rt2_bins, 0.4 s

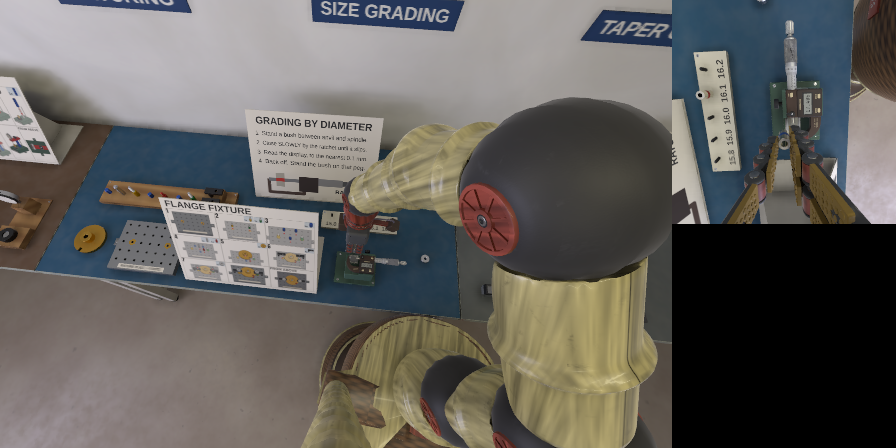R 331 239 148, 0 1 -100, -99 -16 0, 14. Camera 30 209 941, 40 11 -91, 27 -96 0

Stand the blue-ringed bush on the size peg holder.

0 191 165 114 128 128 128 255
